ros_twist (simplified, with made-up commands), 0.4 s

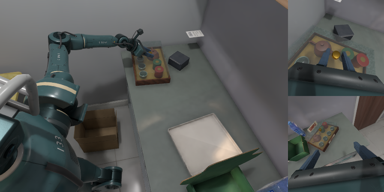R 455 -351 934, 77 2 -63, 3 -100 1, 110. L 327 758 767, 73 33 -60, 41 -91 -1, 37. Base. Camera 333 -112 1479, -2 61 -79, 100 7 2

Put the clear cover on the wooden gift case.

right_twist: {linear: {x: 0.000, y: 0.000, z: 0.000}, angular: {x: 0.00, y: 0.00, z: 0.00}}
right_gripper: {position: 0.110}
left_twist: {linear: {x: -0.002, y: -0.002, z: 0.060}, angular: {x: 0.00, y: 0.00, z: 0.00}}
left_gripper: {position: 0.077}
cmd_vel: {linear: {x: 0.000, y: 0.000}, angular: {z: 0.000}}
